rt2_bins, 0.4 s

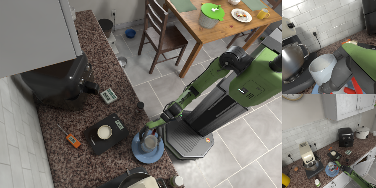R 605 -181 99, 69 49 -53, 64 -75 14, 72, tips 15 4 125, 21 95 127, 4 87 126, -13 90 122. Camera 870 -135 1004, -42 -27 -87, -71 70 12

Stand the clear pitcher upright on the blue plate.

0 128 128 122 128 128 128 103 127 124 130 128 129 128 128 130 128 128 128 128
